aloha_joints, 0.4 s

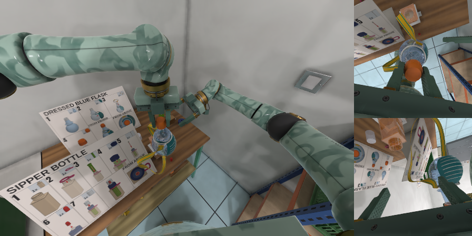R joints 69 27 -67 64 -77 93 67, 507 -51 1087, -29 86 -41, -95 -32 0, 100. L joints 108 15 -91 102 140 -110 -58, 387 12 1178, -1 1 -100, -1 -100 -1, 35. Torso joints 421. Base. Camera 121 -9 1461, 70 -8 -71, -12 -99 0
[1.893, 0.266, -1.592, 1.776, 2.451, -1.920, -1.021, 0.31, 1.197, 0.479, -1.174, 1.118, -1.341, 1.615, 1.172, 0.91, 0.421, 0.000, 0.000, 0.000]

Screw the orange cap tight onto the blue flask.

[1.893, 0.264, -1.592, 1.772, 2.452, -1.921, -1.022, 0.23, 1.197, 0.478, -1.174, 1.115, -1.341, 1.617, 1.169, 0.91, 0.421, -0.011, 0.013, 0.011]
